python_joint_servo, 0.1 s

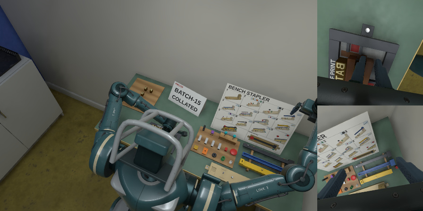R joints 125 55 -97 53 -90 102 -172, 530 -517 384, 29 -5 -96, -20 -98 -1, 110. L joints 97 22 -115 115 86 -67 1, 349 49 30, 0 0 -100, -100 4 0, 21. Torso joints 354. Base. Camera -215 -130 1203, 54 23 -81, 40 -91 1
right.servo_j([2.178, 0.962, -1.699, 0.920, -1.562, 1.783, -3.007])
right.gripper.move(0.110)
left.servo_j([1.688, 0.380, -2.001, 2.015, 1.501, -1.171, 0.018])
left.gripper.move(0.021)
torso.move(0.354)
base.move(0.000, 0.000, 0.000)

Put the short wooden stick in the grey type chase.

right.servo_j([2.179, 0.963, -1.699, 0.921, -1.562, 1.783, -3.006])
left.servo_j([1.706, 0.391, -1.986, 2.026, 1.523, -1.186, 0.001])
